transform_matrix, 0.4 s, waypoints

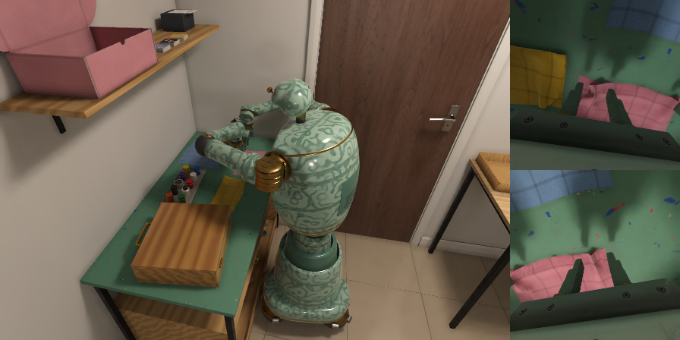R 564 -217 829, 8 2 -100, 35 -94 1, 41. L 496 -40 830, 7 1 -100, 36 -93 1, 41. Base. Camera -358 926 1750, 48 -64 -60, -81 -59 -2
right matrix: 0.933 0.351 0.076 0.564 0.350 -0.937 0.021 -0.217 0.079 0.007 -0.997 0.829; gripper: 0.041
left matrix: 0.932 0.356 0.070 0.496 0.355 -0.935 0.015 -0.040 0.071 0.011 -0.997 0.830; gripper: 0.041
base: 0.000 0.000 0.000

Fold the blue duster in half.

right matrix: 0.933 0.351 0.080 0.603 0.350 -0.936 0.020 -0.211 0.081 0.009 -0.997 0.849; gripper: 0.038
left matrix: 0.932 0.355 0.077 0.531 0.355 -0.935 0.019 -0.034 0.079 0.010 -0.997 0.851; gripper: 0.038
